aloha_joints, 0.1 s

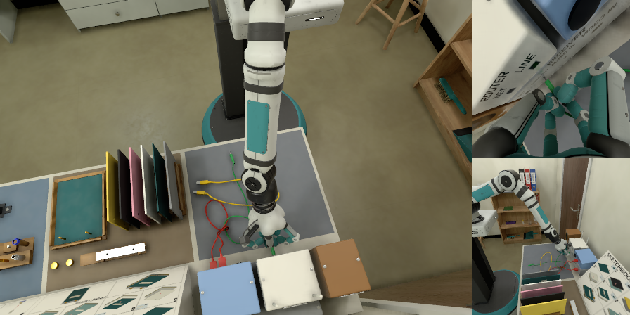R joints 14 58 92 111 11 66, 742 -118 53, 57 4 -82, -82 16 -55, 14, tips 0 21 118, 26 -8 108, 9 7 147, -9 9 147, -26 -9 108. Torso joints 733. Base. Camera 839 -205 927, -40 4 -91, 19 98 -4
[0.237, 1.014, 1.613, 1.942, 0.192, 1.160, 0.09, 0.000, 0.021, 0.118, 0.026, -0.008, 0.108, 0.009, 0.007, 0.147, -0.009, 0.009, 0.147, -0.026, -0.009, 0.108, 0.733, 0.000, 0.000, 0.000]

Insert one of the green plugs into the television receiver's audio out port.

[0.237, 1.015, 1.612, 1.944, 0.192, 1.159, 0.00, 0.000, 0.021, 0.118, 0.026, -0.008, 0.109, 0.003, 0.008, 0.145, -0.004, 0.007, 0.144, -0.026, -0.009, 0.108, 0.733, 0.000, 0.000, 0.000]
